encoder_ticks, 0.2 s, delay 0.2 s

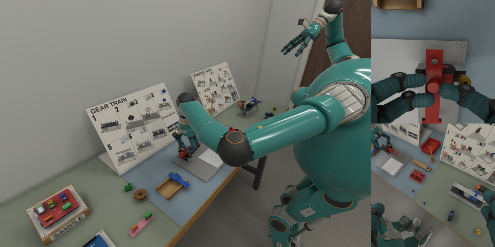R joints 66 91 13 136 -56 90 -48, 287 -199 406, 45 44 -78, 61 -79 -9, 126, tips 0 -75 146, 12 74 147, -12 74 147. L joints 49 72 -31 96 -102 95 28, 465 398 60, -1 0 -100, 100 -2 -1, 9, tips 0 15 130, 12 -16 131, -12 -6 127. Torso joints 465. Base. Camera 31 897 589, 57 -64 -51, -76 -65 -2
2797,3089,2195,3599,1408,3072,1503,126,0,-75,146,12,74,147,-12,74,147,2609,2866,1691,3135,892,3133,2364,9,0,15,130,12,-16,131,-12,-6,127,465,0,0,2048

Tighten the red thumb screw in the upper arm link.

2797,3089,2195,3599,1408,3072,1503,126,0,-75,146,12,74,147,-12,74,147,2601,2845,1718,3122,872,3152,2884,14,0,16,129,12,-16,130,-12,-14,130,465,0,0,2048
